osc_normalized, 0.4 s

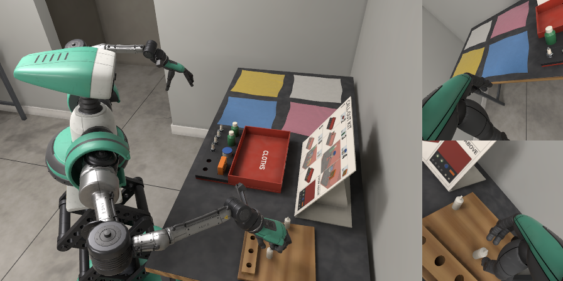R 487 -498 75, 0 0 -100, 96 -28 0, 30, tips 15 24 124, 24 69 125, 6 70 125, -10 40 66, -21 39 59. L 420 357 190, 0 0 -100, -100 1 0, 96, tips 15 12 123, 21 -106 124, 4 -106 125, -13 -107 122, -28 -104 102. Base. Camera 174 -1024 975, 21 75 -63, 95 -31 -5

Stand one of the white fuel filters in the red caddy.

[-0.002, 0.001, -0.055, 0.000, 0.000, 0.000, 0.37, 0.000, 0.000, 0.000, 0.000, 0.000, 0.000, 0.000, 0.000, 0.000, 0.000, 0.000, 0.000, 0.000, 0.000, 0.000, 0.000, 0.000, 0.000, 0.000, 0.000, 0.000, -1.00, 0.000, 0.000, 0.000, 0.000, 0.000, 0.000, 0.000, 0.000, 0.000, 0.000, 0.000, 0.000, 0.000, 0.000, 0.000, 0.000, 0.000, 0.000]
